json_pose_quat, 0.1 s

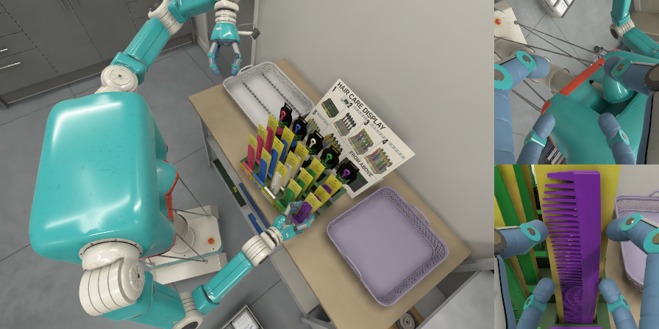R 547 -172 169, 90 42 -16, 20 -69 -70, 62, tips 0 -37 122, 38 0 123, 0 38 123, -36 0 123. L 366 234 460, -17 -69 -71, 56 -66 50, 60, tips 0 37 123, 36 0 123, 0 -37 123, -36 0 123. Base. Camera 276 -353 981, 14 44 -89, 97 -23 4
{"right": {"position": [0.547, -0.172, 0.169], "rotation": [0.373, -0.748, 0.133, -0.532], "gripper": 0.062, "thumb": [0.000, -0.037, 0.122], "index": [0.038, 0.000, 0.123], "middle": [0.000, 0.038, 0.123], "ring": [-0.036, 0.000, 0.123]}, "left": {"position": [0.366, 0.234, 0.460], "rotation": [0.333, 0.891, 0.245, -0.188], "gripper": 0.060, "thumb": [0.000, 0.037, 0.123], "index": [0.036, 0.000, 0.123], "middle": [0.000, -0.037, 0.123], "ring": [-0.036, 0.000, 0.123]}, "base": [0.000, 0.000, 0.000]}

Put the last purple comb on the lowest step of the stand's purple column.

{"right": {"position": [0.548, -0.172, 0.169], "gripper": 0.046, "thumb": [0.000, -0.015, 0.115], "index": [0.006, -0.004, 0.111], "middle": [0.003, 0.009, 0.112], "ring": [-0.006, -0.004, 0.111]}, "left": {"thumb": [0.000, 0.036, 0.123], "index": [0.037, 0.000, 0.123], "ring": [-0.037, 0.000, 0.123]}}
